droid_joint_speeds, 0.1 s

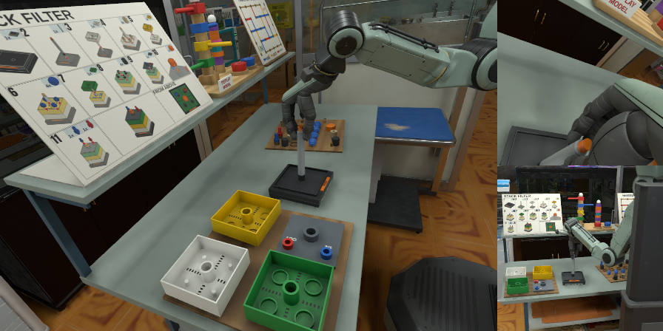R joints -38 19 95 -28 -96 54, 577 284 183, -7 4 -100, 92 -39 -8, 16, tips 20 38 149, 31 72 151, 8 75 149, -13 51 67. Torso joints 835. Base. Camera 316 914 494, 50 -70 -50, -85 -52 -12

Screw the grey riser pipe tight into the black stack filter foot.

[0.26, -0.21, 0.31, 0.69, 0.48, -1.45, 0.78, -0.004, -0.022, 0.011, -0.003, 0.070, 0.003, 0.000, 0.000, 0.000, 0.000, -0.015, 0.048, 0.000, 0.000, 0.000, 0.00]
